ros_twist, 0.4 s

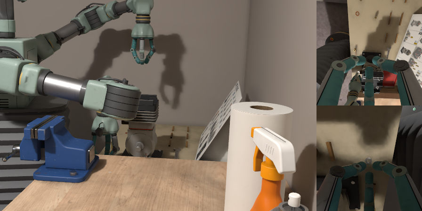R 346 -74 45, -1 0 -100, -72 70 0, 16, tips 0 -16 146, 14 8 147, -14 8 147. L 507 233 350, 0 1 -100, 94 33 1, 17, tips 0 16 146, 14 -8 147, -14 -8 147. Base. Camera 314 -1334 494, 16 97 -21, 99 -16 3

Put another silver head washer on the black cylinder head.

right_twist: {linear: {x: 0.001, y: -0.002, z: -0.022}, angular: {x: 0.02, y: -0.01, z: -0.02}}
right_gripper: {position: 0.024}
right_thumb: {thumb_x: 0.000, thumb_y: -0.008, thumb_z: -0.001}
right_index: {index_x: 0.007, index_y: 0.004, index_z: 0.001}
right_middle: {middle_x: -0.007, middle_y: 0.004, middle_z: 0.000}
left_twist: {linear: {x: 0.000, y: 0.000, z: 0.000}, angular: {x: 0.00, y: 0.00, z: 0.00}}
left_gripper: {position: 0.016}
left_thumb: {thumb_x: 0.000, thumb_y: 0.000, thumb_z: 0.000}
left_index: {index_x: 0.000, index_y: 0.000, index_z: 0.000}
left_middle: {middle_x: 0.000, middle_y: 0.000, middle_z: 0.000}
cmd_vel: {linear: {x: 0.000, y: 0.000}, angular: {z: 0.000}}
